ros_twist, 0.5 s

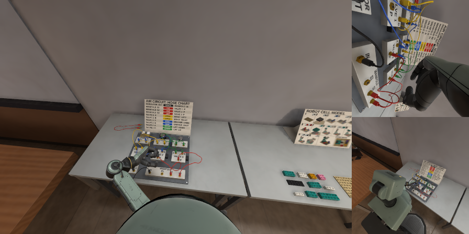R 476 128 162, 3 -91 -42, 100 6 -7, 11, tips 22 35 129, 23 78 130, 8 52 89, -13 48 79. Base. Head 3 44. Camera 111 4 889, 72 4 -70, 5 -100 0

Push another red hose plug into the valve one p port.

twist: {linear: {x: 0.171, y: 0.208, z: 0.027}, angular: {x: 0.50, y: 0.32, z: 0.46}}
gripper: {position: 0.011}
thumb: {thumb_x: 0.000, thumb_y: 0.000, thumb_z: 0.000}
index: {index_x: 0.000, index_y: 0.000, index_z: 0.000}
middle: {middle_x: 0.000, middle_y: 0.000, middle_z: 0.000}
ring: {ring_x: 0.000, ring_y: 0.000, ring_z: 0.000}
cmd_vel: {linear: {x: 0.000, y: 0.000}, angular: {z: 0.000}}
head: {pan: 0.00, tilt: 0.00}
